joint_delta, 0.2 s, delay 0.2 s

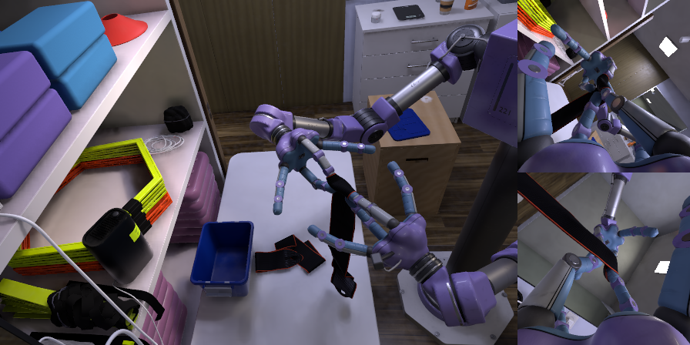R joints 52 15 69 140 -123 -14, 700 -132 527, 0 99 -14, 4 14 99, 14, tips 0 -16 179, 146 0 158, 0 17 179, -145 0 158. L joints 46 -5 71 125 -101 161, 699 -55 536, 0 -99 17, 24 17 96, 0, tips 0 5 181, 115 0 177, 4 -13 182, -115 0 177. Camera 1078 303 1140, -30 -66 -69, -83 54 -15

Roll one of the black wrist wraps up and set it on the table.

R482504499522543483488t500507500i500500500m500493500r499500500 Lt500489494i500500500m496519489r499500500
